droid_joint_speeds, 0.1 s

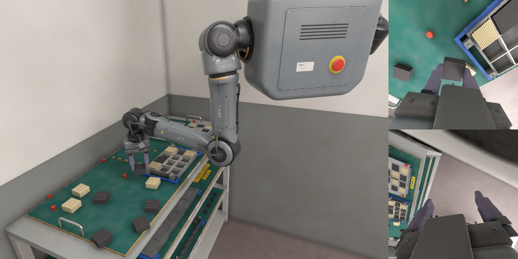R joints 121 22 -123 84 -73 30 149, 560 -173 399, 0 0 -100, 0 -100 0, 94. L joints -10 -6 53 115 17 -105 -66, 195 530 93, 0 0 -100, 5 -100 -1, 46. Torso joints 536. Base. Camera -725 455 656, 90 -15 -41, -18 -98 -3

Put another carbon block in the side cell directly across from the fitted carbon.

[0.00, 0.01, 0.00, 0.01, 0.00, 0.00, 0.01, 0.00, -0.25, -0.06, -0.60, 0.21, -0.01, 0.03, -0.09, 0.57, -0.002, 0.000, 0.000, 0.00]
